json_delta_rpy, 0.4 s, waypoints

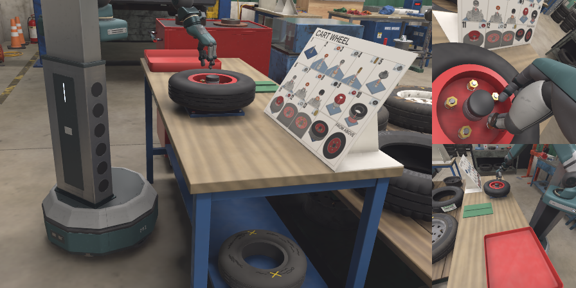R -18 -622 967, 10 1 -99, -29 -96 -4, 13, tips 15 27 124, 16 66 125, 6 44 75. Base. Camera -1229 -1405 1261, 79 48 -39, 53 -85 5

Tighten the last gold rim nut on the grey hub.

{"arm": {"position": {"x": 51.2, "y": -8.1, "z": -6.2}, "rotation": {"roll": 0.3, "pitch": 7.3, "yaw": 15.4}, "thumb": {"thumb_x": 0.5, "thumb_y": -0.3, "thumb_z": -0.1}, "index": {"index_x": -0.7, "index_y": -0.7, "index_z": 0.2}, "middle": {"middle_x": 0.0, "middle_y": 0.0, "middle_z": 0.1}}, "base": {"forward": -0.2, "left": 0.0, "turn_left": 0.0}}
